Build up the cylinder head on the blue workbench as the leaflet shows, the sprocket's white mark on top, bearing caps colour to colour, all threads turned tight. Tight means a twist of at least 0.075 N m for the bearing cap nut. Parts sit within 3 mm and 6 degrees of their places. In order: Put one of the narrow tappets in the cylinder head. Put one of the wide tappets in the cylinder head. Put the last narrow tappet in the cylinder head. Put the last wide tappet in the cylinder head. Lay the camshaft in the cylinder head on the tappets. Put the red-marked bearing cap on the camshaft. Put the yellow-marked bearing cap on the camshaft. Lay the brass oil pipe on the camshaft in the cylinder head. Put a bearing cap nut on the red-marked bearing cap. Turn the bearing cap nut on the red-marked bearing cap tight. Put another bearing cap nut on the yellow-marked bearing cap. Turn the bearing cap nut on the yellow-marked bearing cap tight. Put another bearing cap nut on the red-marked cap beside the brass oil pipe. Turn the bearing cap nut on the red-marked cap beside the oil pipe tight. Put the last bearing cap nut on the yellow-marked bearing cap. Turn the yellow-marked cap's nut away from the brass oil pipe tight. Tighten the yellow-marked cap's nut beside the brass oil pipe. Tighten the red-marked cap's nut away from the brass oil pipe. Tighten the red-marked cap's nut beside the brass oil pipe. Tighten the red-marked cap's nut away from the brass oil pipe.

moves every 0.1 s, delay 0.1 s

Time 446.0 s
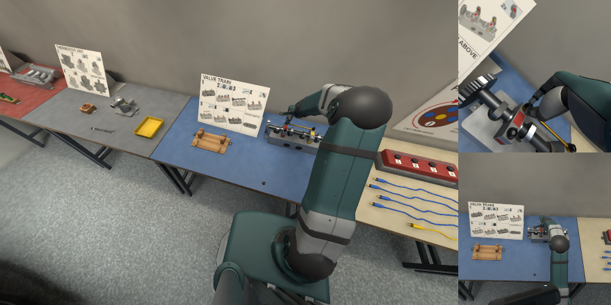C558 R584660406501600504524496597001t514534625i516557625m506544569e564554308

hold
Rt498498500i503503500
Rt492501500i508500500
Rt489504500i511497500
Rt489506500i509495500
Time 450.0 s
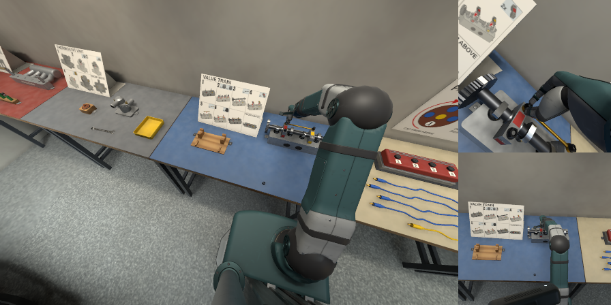C558 R584660406501600504524496597002t515533625i516557625m506544569e564554308

Rt496498500i504503500
Rt491501500i508500500
Rt489505500i511496500
Rt491507500i508494500
Rt498508499i503493499
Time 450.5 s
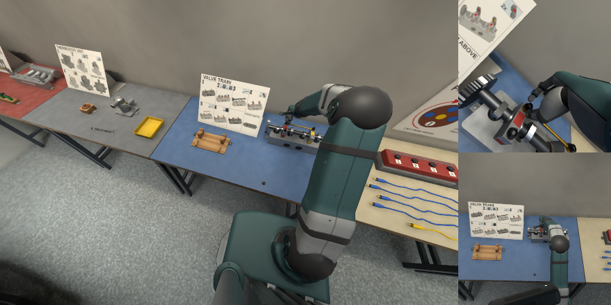C558 R584660406501600504524496597006t508531625i524560625m506544569e564554308

Rt505510499i496490498
Rt509511498i494489496
Rt510507499i495493497
Rt510506499
hold
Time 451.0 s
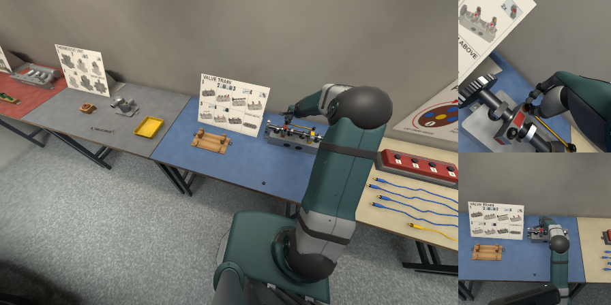C558 R584660406501600504524496597000t506539624i524553625m506544569e564554308

Rt510508498i497493497
Rt510509497
Ri496491496
Rt510511496
Ri498490496
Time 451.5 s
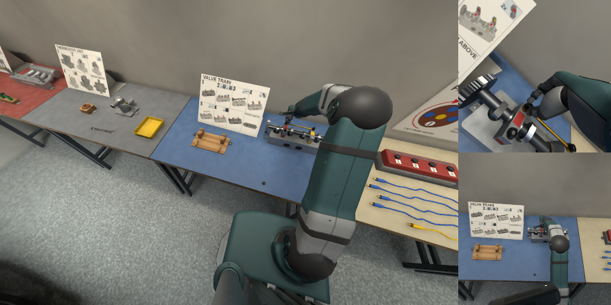C558 R584660406501600504524496597000t510535625i520556625m506544569e564554308

hold
Rt504500499i499501500
Rt503497500i498504500
Rt502496500i498505500
Rt498497500i501504500
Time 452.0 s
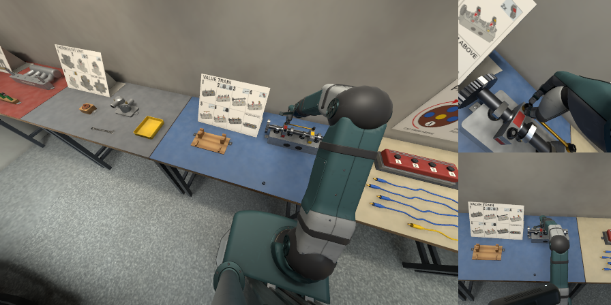C558 R584660406501600504524496597004t515532625i516558625m506544569e564554308

Rt493500500i507501500
Rt489504500i510497500
Rt489506500i510495500
Rt495507499i505494499
Rt503509499i499492498
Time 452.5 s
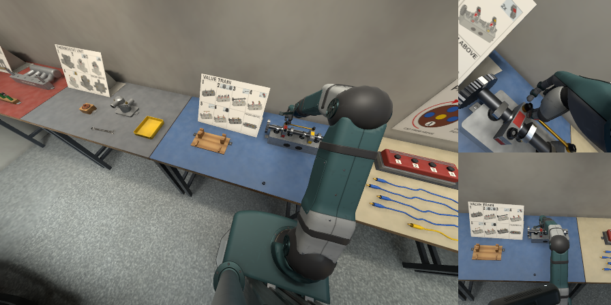C558 R584660406501600504524496597004t505533625i526559625m506544569e564554308

Rt509511498i495489497
Rt509510498i494489497
Rt510506499i496493498
R500501500
Rt510507498i497493497
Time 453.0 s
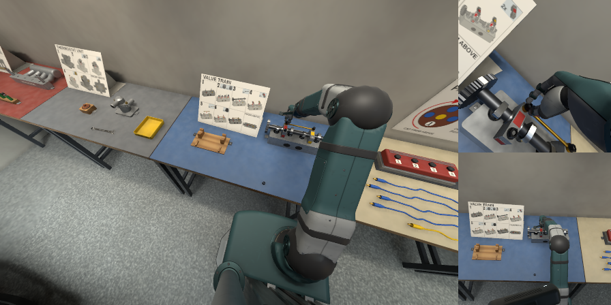C558 R584660406501600504524496597000t507538624i523553625m506544569e564554308

Rt510509497i497493496
Rt510509497i496492496
Rt510510497
Rt509511496i497490496
Rt509512496
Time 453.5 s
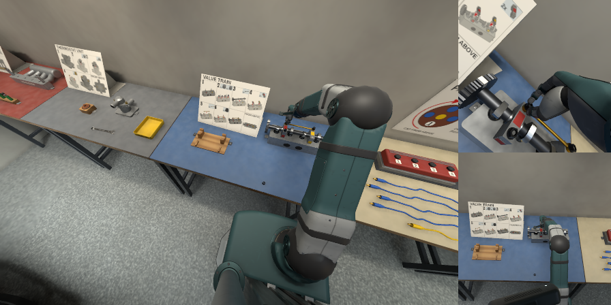C558 R584660406501600504524496597000t511535625i519556625m506544569e564554308

hold
R500500500t503498500i499503500
Rt502496500i500506500
Rt500496500
Rt495498500i505502500
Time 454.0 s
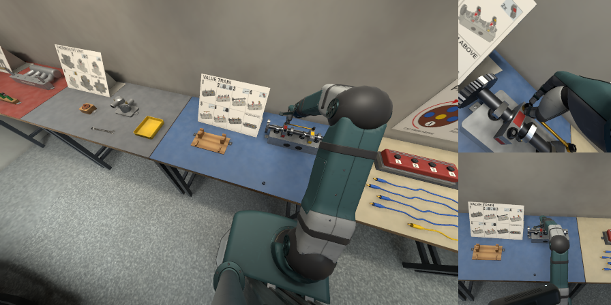C558 R584660406501600504524496597005t516532625i516559625m506544569e564554308

Rt490502500i509498500
Rt488505500i510495500
Rt492507500i507494500
Rt500508499i501493499
Rt507510498i496490497
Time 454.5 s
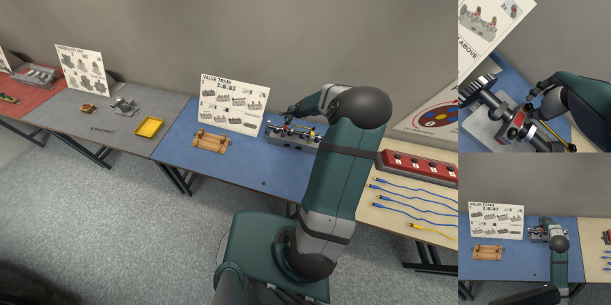C558 R584660406501600504524496597002t504534625i527557625m506544569e564554308

Rt509511498i494489497
Rt510506499i496493498
hold
Rt510507498i497493497
hold
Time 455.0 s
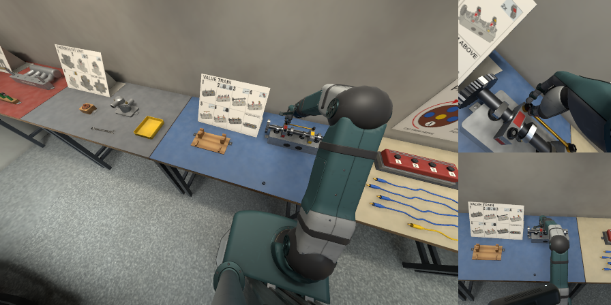C558 R584660406501600504524496597000t507537625i524553625m506544569e564554308

Rt510509497i496492496
hold
Rt510511496i497491495
Ri498490496
hold
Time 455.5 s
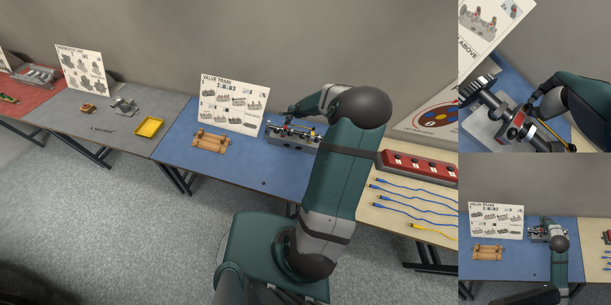C558 R584660406501600504524496597000t511535625i519556625m506544569e564554308

Rt504499500i498502500
Rt503496500i498505500
Rt502496500i499505500
Rt498498500i503503500
Rt492500500i508500500
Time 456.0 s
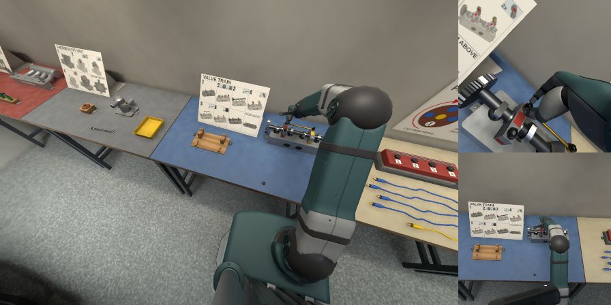C558 R584660406501600504524496597006t516531625i516560625m506544569e564554308

Rt489504500i511496500
Rt490506500i509495500
Rt496507499i503494499
Rt504509499i497491498
Rt509511498i494488497
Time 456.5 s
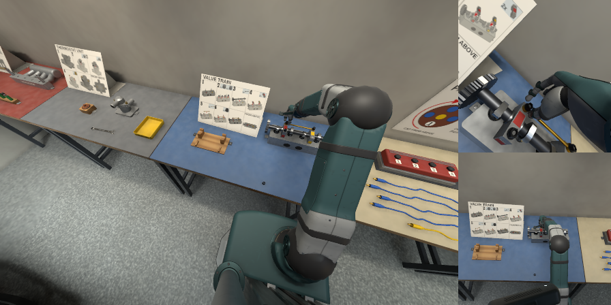C558 R584660406501600504524496597000t504535625i528557625m506544569e564554308

Rt510507499i495492498
Rt510506499
Rt510507499i497493497
Rt509508498
Rt509509497i497492496
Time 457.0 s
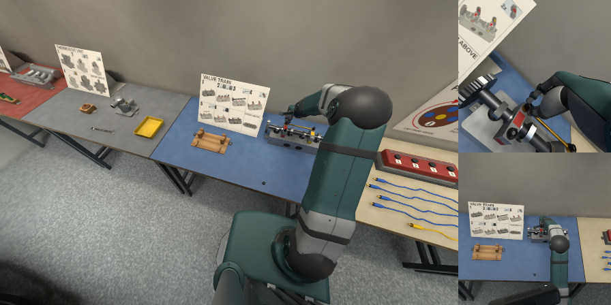C558 R584660407501600504524496597000t508536625i523554625m506544569e564554308

Rt510510497i497491496
Rt510511496i497491495
Ri497490496
hold
Rt504500500i498501500
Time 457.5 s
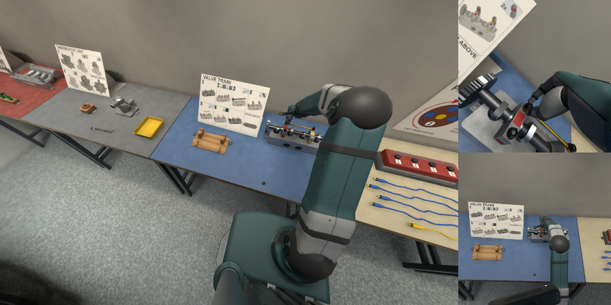C558 R584660406501600504524496597001t513535625i518556625m506544569e564554308

Rt503497500i499503500
Rt502496500i499505500
Rt499497499i501504499
Rt494499500i506502500
Rt490503500i510498500
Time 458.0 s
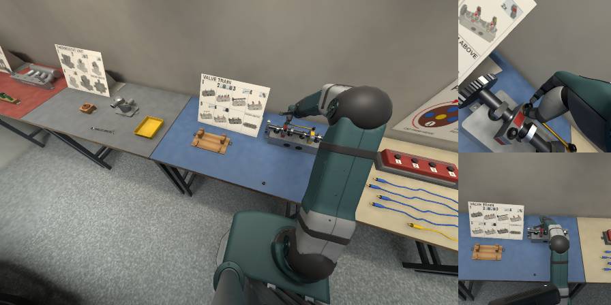C558 R584660406501600504524496597007t516530625i516561625m506544569e564554308

Rt489506500i510495500
Rt494507500i506494500
Rt501508499i500492499
Rt507510498i495489497
Rt509511498i494488496
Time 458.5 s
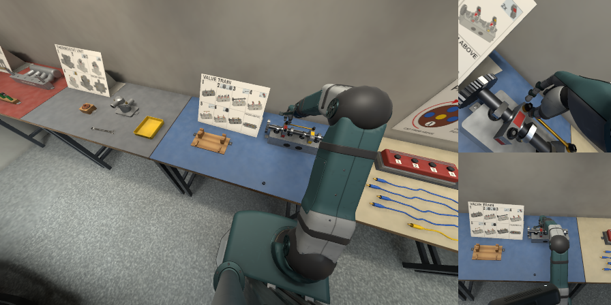C558 R584660406501600504524496597000t505537625i527555625m506544569e564554308

R500500500t510506499i496493498
hold
Rt510507498i497493497
Ri496492496
Rt510509497
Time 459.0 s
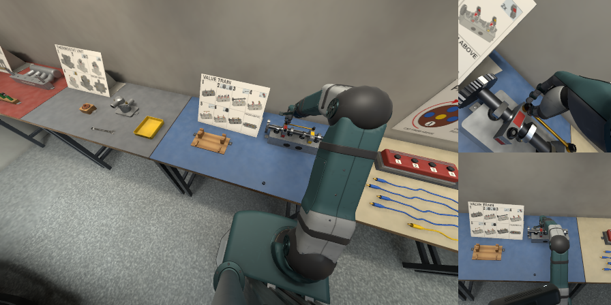C558 R584660406501600504524496597000t508537625i523554626m506544569e564554308

Ri497491496
Rt509511496i497490496
Rt508512496
hold
Rt503499500i499502500
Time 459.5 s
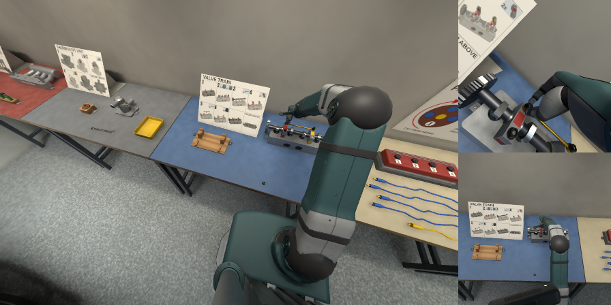C558 R584660406501600504524496597001t514534625i516556625m506544569e564554308

Rt502496500i499505500
Ri500505500
Rt496498499i504503499
Rt491501500i508500500
Rt488504500i510496500
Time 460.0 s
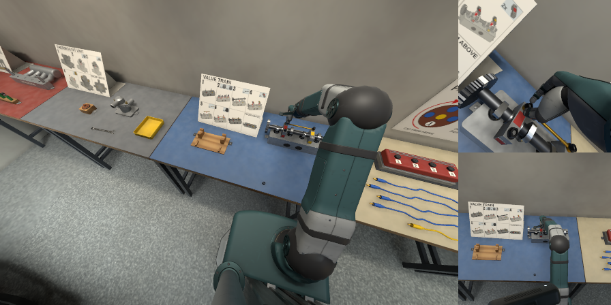C558 R584660406501600504524496597007t515530625i517561625m506544569e564554308

Rt491506500i508494500
Rt498508499i503493499
Rt505510499i497491498
Rt509511498i494489497
Rt510506499i495492498
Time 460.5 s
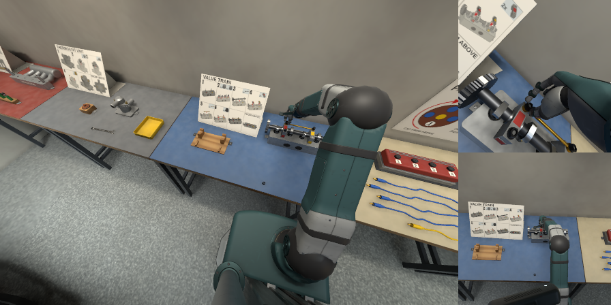C558 R584660406501600504524496597000t505538624i526553624m506544569e564554308

Rt510506499i497493497
Ri497493497
Rt510508498
Rt510509497i497492496
Ri497491496
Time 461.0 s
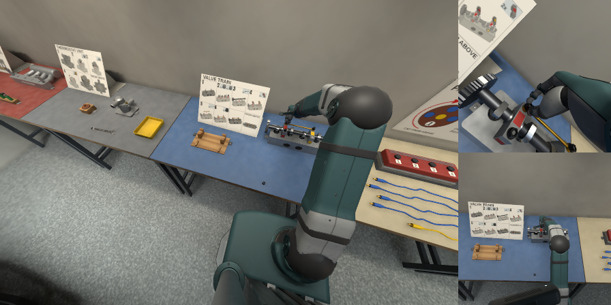C558 R584660406501600504524496597000t509537625i522555625m506544569e564554308

Rt510510496i497491496
Rt509511496i497490496
hold
Rt505499500i498501500
Rt505497500i499504500
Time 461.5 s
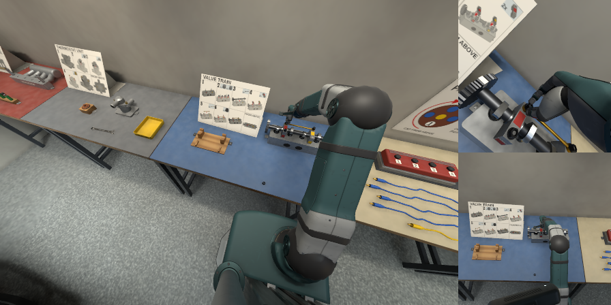C558 R584660406501600504524496597001t512534624i517556625m506544569e564554308

Rt504496500i499505500
Rt500497500i502504500
Rt493500500i506501500
Rt489503500i510497500
Rt489506500i510495500
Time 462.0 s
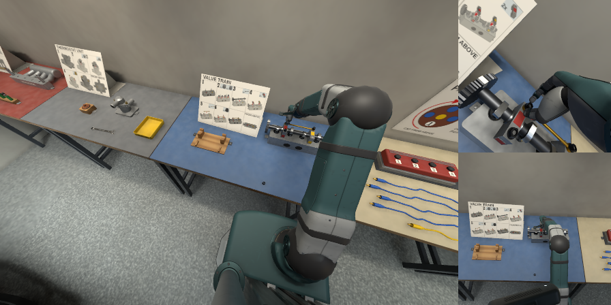C558 R584660406501600504524496597008t514530625i519562625m506544569e564554308

Rt495507499i505494499
Rt503509499i499492498
Rt508511499i494489497
Rt509511499i494489497
Rt510507499i496492497
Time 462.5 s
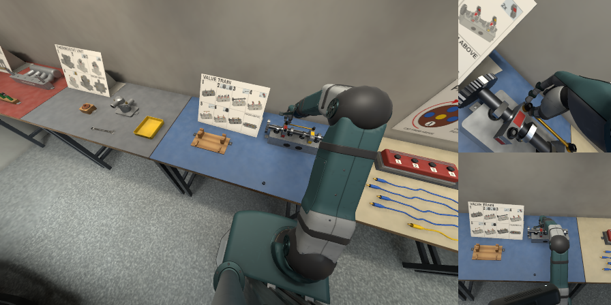C558 R584660406501600504524496597000t506538624i526554625m506544569e564554308

R500501500i497492497
Rt511507498
Ri497492496
Rt511509497i497491496
Ri497491496
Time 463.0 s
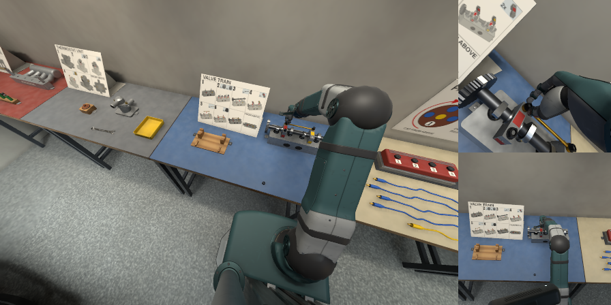C558 R584660406501600504524496597000t508537625i522555625m506544569e564554308

Rt511510497i497491496
hold
hold
Rt505496500i499503500
Rt505494500i500506500
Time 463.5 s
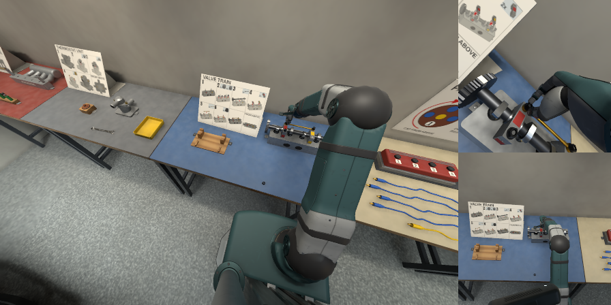C558 R584660406501600504524496597000t508536624i518556625m506544569e564555308

Rt503495500i501505500
Rt497498500i504502500
Rt493502500i508498500
Rt491505500i508495500
R501500500t494506500i505494500
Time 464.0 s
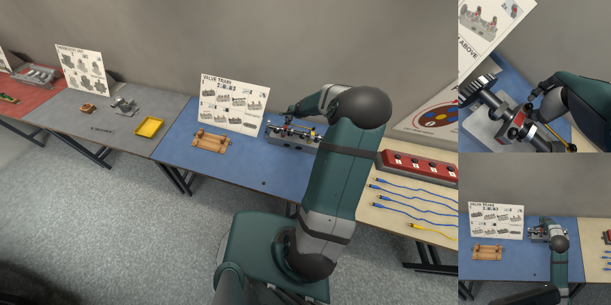C558 R584660406501600504524496597006t508532624i524560625m506544569e564554308

Rt500507500i500493499
Rt507510499i496490497
Rt510511498i495489496
R499500500t510507499i495492497
hold
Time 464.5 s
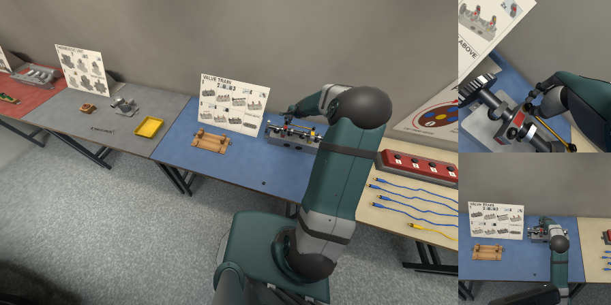C558 R584660406501600504524496597000t506539624i525554625m506544569e564555308

Rt510506499
Ri498492497
Ri498492497
Rt510507498
Ri497492496
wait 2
Rt507507498i499492497
Rt504500500i501498499
Rt501494501i502504500
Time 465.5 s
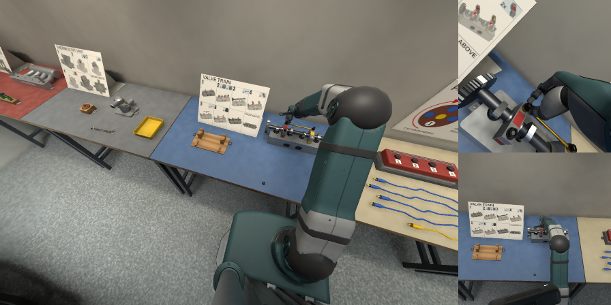C558 R584660407501600504524496597000t506539623i521555625m506544569e564555308

Rt502493501i502505500
Rt504494501i500505500
Rt506496500i497504500
R501500500t506497500i494502500
Rt501500500i499500500
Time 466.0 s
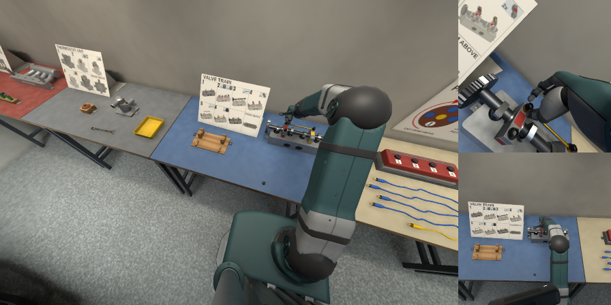C558 R584660406501600504524496597006t510531624i522561625m506544569e564555308

Rm500500501
Rt502500500i498501501m500499504
Ri496502501m500499505
R500500499500499499500t503496500i496505501
R499499498502497497500i498503500
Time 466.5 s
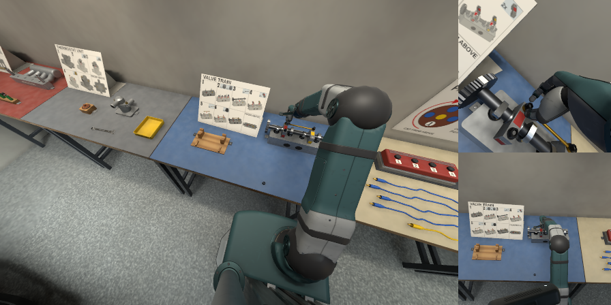C558 R584660406501600504524496597008t514530624i517563626m506543573e564555308

R498499498504494495500
R498499499503493494500
R499500499500493494500
R499500500499493494500
R499500500499493494500
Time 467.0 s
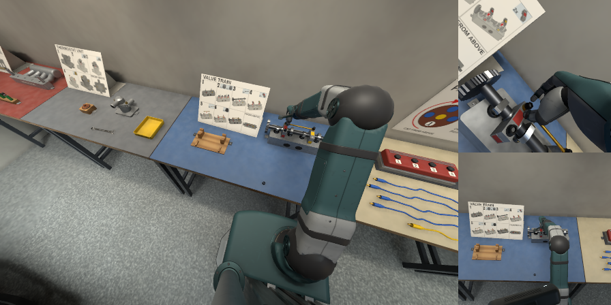C558 R583660406509599507514491599012t515527624i516566626m506543574e563554307

R499501500500493494500
R499501500500494495500
hold
R500500500500499499500
hold
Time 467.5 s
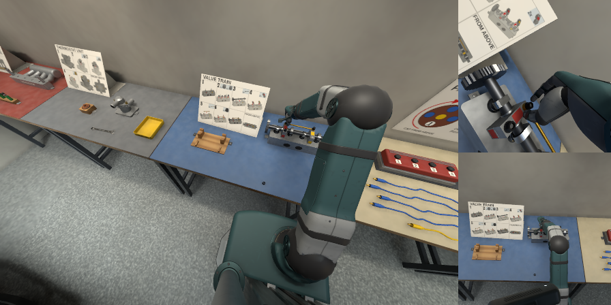C558 R583660406517598508502491600012t515527624i516566626m506543574e563554307

hold
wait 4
Rt500506500i500495500
hold
Ri500494500
Rt500505500i500494500
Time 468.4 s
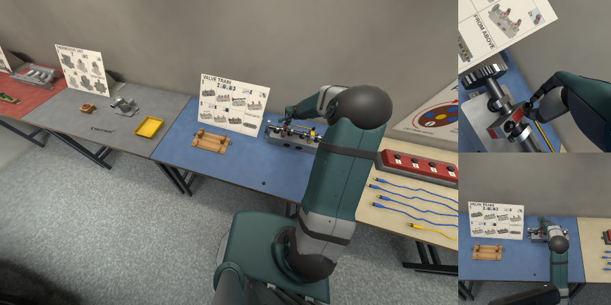C558 R583660406517598508502491600005t515532624i516562626m506543574e563554307

Rt500504500i500494500
R501501499t500504500i500499499
R501501499t501504499i501493498
Rt501511496i502486495m500500497
R500500500t502517493i504479492
Rt502518493i504479491m500500497
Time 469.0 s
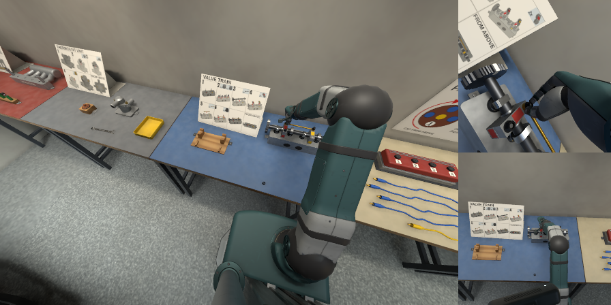C558 R583661406517598508502491600000t515535624i516558626m506543573e563554307

Rt502518493i503478491m500500497
Rm500500497
Ri498479491m500500497
Rt508518493m500500497
Rt512517494i493484492m500500497
